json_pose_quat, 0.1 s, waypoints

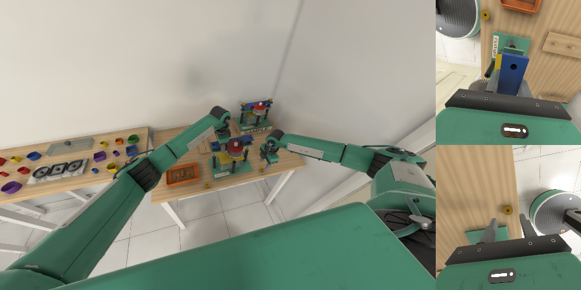R 531 -399 881, -1 0 -100, -100 -3 1, 50. L 617 -161 995, -1 -6 -100, 100 2 -1, 36. Base. Camera 133 -22 1586, 64 -16 -75, -24 -97 0
{"right": {"position": [0.531, -0.399, 0.881], "rotation": [0.002, 0.716, -0.698, -0.003], "gripper": 0.050}, "left": {"position": [0.617, -0.161, 0.995], "rotation": [0.017, 0.699, 0.715, -0.022], "gripper": 0.036}, "base": [0.000, 0.000, 0.000]}

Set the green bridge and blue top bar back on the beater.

{"right": {"rotation": [0.000, 0.721, -0.693, -0.004]}, "left": {"position": [0.617, -0.161, 0.993], "rotation": [0.020, 0.703, 0.710, -0.026], "gripper": 0.026}}
